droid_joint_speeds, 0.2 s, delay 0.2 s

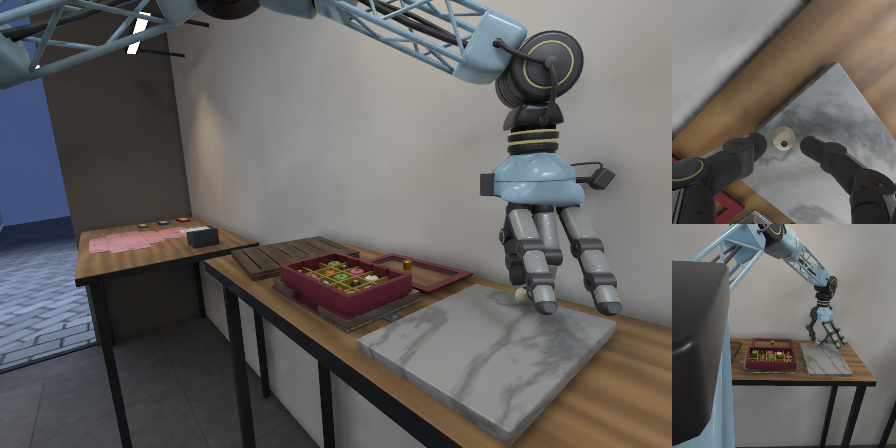R joints 23 63 -31 65 30 60 87, 724 -538 54, -3 -2 -100, -78 -63 3, 34, tips 0 -30 176, 30 124 157, 0 27 178, -30 124 157. Torso joints 570. Camera 221 -690 232, 66 73 -18, 73 -68 -6

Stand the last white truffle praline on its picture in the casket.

[0.00, 0.01, 0.01, 0.00, 0.00, -0.02, -0.01, 0.83, 0.000, 0.015, 0.000, 0.000, 0.000, 0.000, 0.000, -0.015, 0.000, 0.000, 0.000, 0.000, 0.000]
